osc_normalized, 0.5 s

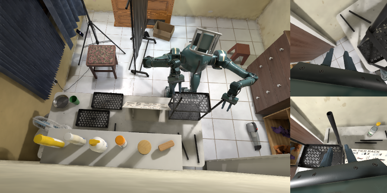R 490 -237 491, 69 18 -70, 24 -97 0, 37. L 545 193 323, 58 -7 -81, -59 -72 -36, 32. Base. Camera 1003 -469 1582, -39 0 -92, -4 100 2

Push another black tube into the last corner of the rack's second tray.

[-0.062, -0.016, 0.003, 0.000, 0.000, 0.000, 0.32, 0.266, 0.422, -0.568, 0.434, 0.085, -0.348, 0.41, 0.000, 0.000, 0.000]
